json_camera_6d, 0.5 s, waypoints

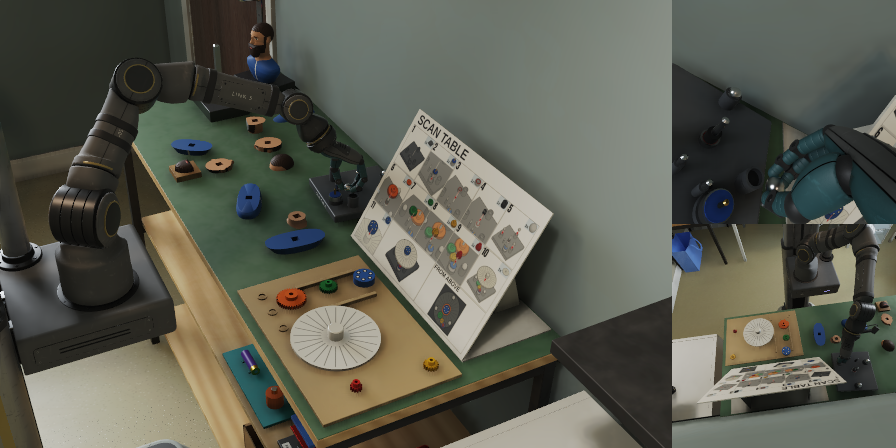R 25 -81 1837, 0 83 56, 100 4 -6, 11, tips 13 27 104, 20 51 105, 5 51 105. Base. Camera 1037, 0 -83 -56
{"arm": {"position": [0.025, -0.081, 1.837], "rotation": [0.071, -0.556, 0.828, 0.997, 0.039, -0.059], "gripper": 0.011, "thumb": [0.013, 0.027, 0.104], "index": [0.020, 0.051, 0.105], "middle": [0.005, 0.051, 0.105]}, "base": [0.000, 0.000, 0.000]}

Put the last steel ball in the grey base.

{"arm": {"position": [0.036, -0.083, 1.849], "rotation": [0.067, -0.562, 0.824, 0.998, 0.036, -0.056], "gripper": 0.000, "thumb": [0.014, 0.038, 0.101], "index": [0.019, 0.046, 0.104], "middle": [0.005, 0.045, 0.103]}, "base": [0.000, 0.000, 0.000]}
